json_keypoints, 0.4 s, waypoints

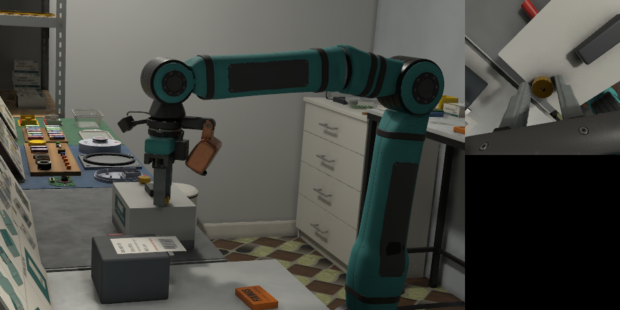R 539 91 105, 0 0 -100, -37 -93 0, 33. Base. Camera 708 1407 465, -22 -95 -20, -98 21 6
{"arm": {"points": [539.3, 91.1, 225.5, 549.0, 116.1, 105.5, 529.4, 66.5, 105.4]}, "base": [0.0, 0.0, 0.000]}

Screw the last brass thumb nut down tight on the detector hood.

{"arm": {"points": [539.5, 90.5, 226.3, 540.2, 117.4, 106.3, 538.4, 64.2, 106.2]}, "base": [0.4, 0.6, 0.000]}
